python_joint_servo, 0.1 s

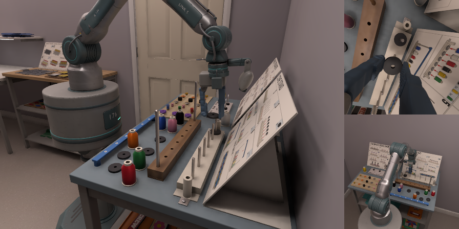R joints 12 43 86 2 45 78, 668 -127 126, 10 0 -99, 99 -1 10, 39. Torso joints 236. Base. Camera 716 -834 395, -27 89 -37, 95 30 1
arm.servo_j([0.204, 0.750, 1.504, 0.031, 0.783, 1.354])
arm.gripper.move(0.039)
torso.move(0.236)
base.move(0.000, 0.000, 0.000)

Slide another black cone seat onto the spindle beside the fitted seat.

arm.servo_j([0.207, 0.780, 1.492, 0.032, 0.762, 1.345])
arm.gripper.move(0.030)
